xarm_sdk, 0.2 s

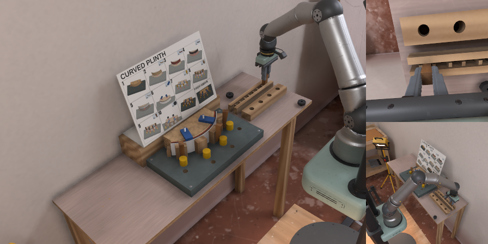R 563 -180 926, 0 0 -100, 0 100 0, 17. Base. Camera -337 1166 1958, 58 -52 -63, -71 -70 -7
arm.set_servo_cartesian([563.1, -180.4, 926.2, 179.9, 0.1, 179.8])
arm.set_gripper_position(129)
base.move(0.0, 0.0, 0.0)

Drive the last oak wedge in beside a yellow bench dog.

arm.set_servo_cartesian([563.1, -180.4, 945.2, 179.9, 0.1, 179.9])
arm.set_gripper_position(0)
base.move(0.0, 0.2, 0.0)
